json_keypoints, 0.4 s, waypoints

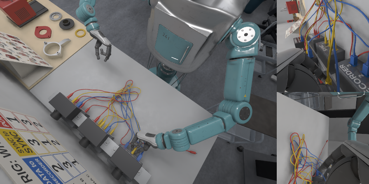R 428 -254 204, 65 24 -72, -35 94 0, 13, tips 15 27 124, 15 67 125, 6 43 74. L 674 177 142, 81 -3 -58, 9 99 7, 0, tips 17 -35 124, 17 -56 125, 6 -45 63. Base. Camera 658 155 809, -31 -20 -93, -63 78 4
{"right": {"points": [349.9, -282.5, 290.1, 433.7, -268.7, 203.8, 422.3, -238.3, 203.7], "thumb": [15.0, 27.5, 124.1], "index": [15.4, 66.8, 125.3], "middle": [6.0, 43.2, 73.8]}, "left": {"points": [576.9, 180.4, 212.3, 675.3, 186.7, 143.1, 673.5, 166.6, 141.7], "thumb": [17.4, -35.0, 123.8], "index": [16.5, -55.5, 125.0], "middle": [6.4, -45.1, 62.7]}, "base": [0.0, 0.0, 0.000]}

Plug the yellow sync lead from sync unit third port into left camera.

{"right": {"points": [350.4, -282.8, 289.7, 434.4, -268.9, 203.5, 422.8, -238.1, 203.4], "thumb": [15.1, 26.9, 124.1], "index": [15.2, 66.4, 125.2], "middle": [5.8, 43.5, 73.5]}, "left": {"points": [583.1, 181.4, 213.3, 681.7, 188.0, 144.5, 679.6, 168.2, 142.4], "thumb": [20.9, -66.9, 108.7], "index": [22.4, -24.7, 108.1], "middle": [6.4, -45.0, 62.8]}}
